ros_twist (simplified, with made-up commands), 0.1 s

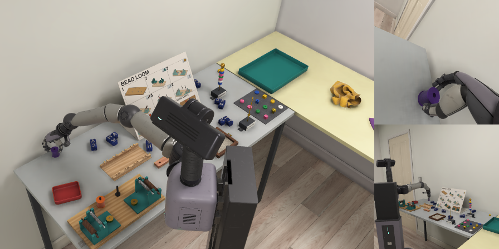R 645 -405 834, 0 0 -100, 100 -6 0, 39, tips 13 14 104, 20 67 105, 5 66 105, -8 34 55. Base. Camera 105 845 2210, -2 -73 -68, -100 -3 7

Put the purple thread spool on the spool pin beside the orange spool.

twist: {linear: {x: 0.001, y: -0.001, z: -0.005}, angular: {x: 0.00, y: 0.00, z: 0.00}}
gripper: {position: 0.042}
thumb: {thumb_x: 0.000, thumb_y: 0.000, thumb_z: 0.000}
index: {index_x: 0.000, index_y: 0.000, index_z: 0.000}
middle: {middle_x: 0.000, middle_y: 0.000, middle_z: 0.000}
ring: {ring_x: 0.000, ring_y: 0.000, ring_z: 0.000}
cmd_vel: {linear: {x: 0.000, y: 0.000}, angular: {z: 0.00}}
